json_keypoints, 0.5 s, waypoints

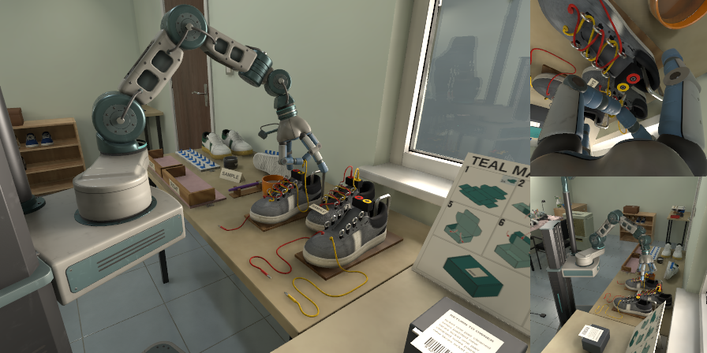R 557 -178 158, 9 -35 -93, 87 -43 24, 0, tips 0 -9 127, 98 0 156, 0 9 127, -98 0 155. Base. Camera -229 -583 456, 77 54 -35, 58 -82 0
{"arm": {"points": [546.8, -136.6, 269.6, 548.4, -174.1, 155.1, 565.8, -182.7, 159.9], "thumb": [0.0, -8.6, 127.1], "index": [97.7, 0.0, 155.9], "middle": [0.0, 8.6, 127.1], "ring": [-98.1, 0.0, 155.4]}, "base": [0.0, 0.0, 0.000]}

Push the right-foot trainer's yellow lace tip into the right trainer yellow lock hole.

{"arm": {"points": [577.5, -93.7, 247.1, 548.7, -171.3, 159.6, 568.0, -176.5, 160.2], "thumb": [0.0, -4.6, 123.1], "index": [98.1, 0.0, 155.4], "middle": [0.0, 2.1, 121.2], "ring": [-97.6, 0.0, 155.5]}}
